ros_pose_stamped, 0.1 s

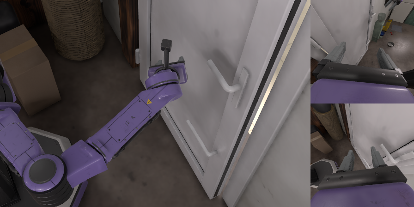R 557 -298 1123, 47 64 -61, 88 -41 25, 50. L 474 341 1219, 48 -77 -42, -88 -45 -17, 94. Camera 178 -910 2119, 24 45 -86, 89 -45 2
right_pose: {position: {x: 0.5573, y: -0.2985, z: 1.1226}, orientation: {x: -0.726, y: -0.527, z: -0.421, w: 0.135}}
right_gripper: {position: 0.0504}
left_pose: {position: {x: 0.4744, y: 0.3413, z: 1.2190}, orientation: {x: 0.694, y: -0.480, z: 0.492, w: 0.215}}
left_gripper: {position: 0.0940}

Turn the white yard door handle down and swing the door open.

right_pose: {position: {x: 0.6086, y: -0.2948, z: 1.1035}, orientation: {x: -0.716, y: -0.580, z: -0.383, w: 0.071}}
left_pose: {position: {x: 0.4743, y: 0.3416, z: 1.2191}, orientation: {x: 0.693, y: -0.481, z: 0.492, w: 0.215}}
